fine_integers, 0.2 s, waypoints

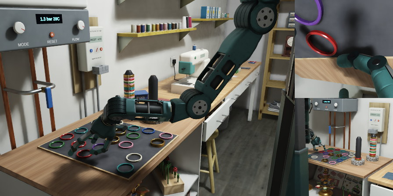R 619 147 39, 44 6 -89, -32 94 -9, 95, tips 0 -81 152, -2 -1 144, -73 42 153. Base. Camera 224 960 523, 21 -93 -30, -98 -22 0
61922,14680,3898,-4659,26353,-223,9499,0,-8078,15220,-227,-131,14420,-7274,4200,15258,0,0,0

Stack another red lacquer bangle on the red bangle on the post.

62231,14753,3830,-4657,26358,-215,9534,0,-8085,15216,-254,-105,14347,-7268,4196,15261,-12,0,0
